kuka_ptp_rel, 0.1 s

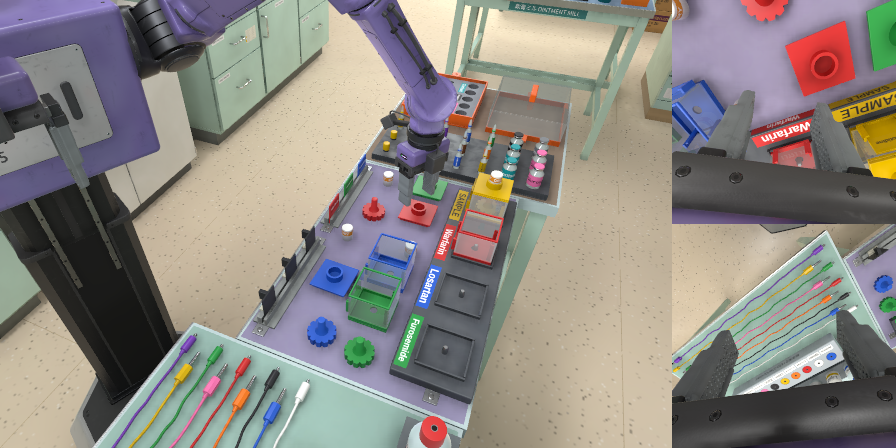R joints 143 29 72 112 104 103 -139, 356 -48 410, 0 0 -100, 0 100 0, 94. L joints 131 22 -40 98 41 -40 -64, 377 567 105, 0 1 -100, 11 99 1, 54. Torso joints 822. Base. Camera 840 -46 704, -56 48 -68, 65 76 0

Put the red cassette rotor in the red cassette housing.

R: PTP_REL {A1 0.01, A2 0.00, A3 -0.01, A4 -0.06, A5 0.00, A6 0.05, A7 -0.07}
L: PTP_REL {A1 1.58, A2 0.89, A3 -1.07, A4 3.21, A5 0.38, A6 2.84, A7 -3.37}
